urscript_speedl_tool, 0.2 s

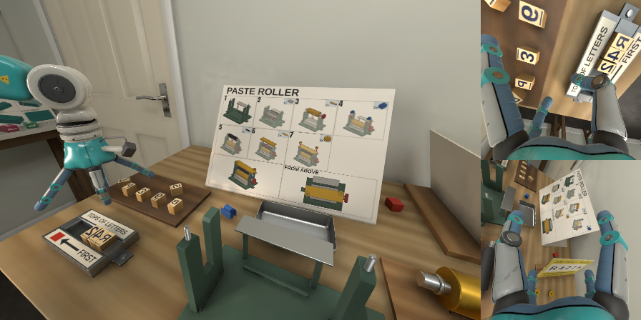R 357 -15 141, -53 47 70, 81 5 59, 126, tips 0 -73 123, 72 0 123, 0 72 123, -72 0 123. L -296 234 320, 0 100 -1, 61 0 -79, 44, tips 0 29 123, 96 0 109, 0 -29 123, -96 0 109. Camera 295, 0 44 90, 100 0 0

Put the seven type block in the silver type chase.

speedl(in_tool([0.000, 0.000, 0.000, 0.00, 0.00, 0.00]), a=5) # right
rq_move(0) # right
set_thumb([0.000, 0.000, 0.000]) # right
set_index([0.000, 0.000, 0.000]) # right
set_middle([0.000, 0.000, 0.000]) # right
set_ring([0.000, 0.000, 0.000]) # right
speedl(in_tool([0.046, -0.091, 0.001, 0.00, -0.04, -1.60]), a=5) # left
rq_move(166) # left
set_thumb([0.000, 0.000, 0.000]) # left
set_index([0.000, 0.000, 0.000]) # left
set_middle([0.000, 0.000, 0.000]) # left
set_ring([0.000, 0.000, 0.000]) # left
